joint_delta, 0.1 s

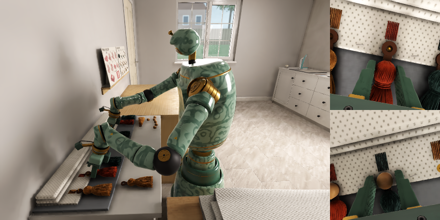R joints 67 12 -65 80 73 -107 -89, 594 -53 823, 33 -1 -94, 0 -100 1, 31. L joints 51 46 -46 98 79 -99 -115, 565 300 821, 33 -1 -94, -3 -100 0, 29. Torso joints 273. Base. Camera 272 896 1350, -4 -93 -37, -100 4 -1

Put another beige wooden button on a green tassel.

R509501504509517481510507 L492496498491485516490471
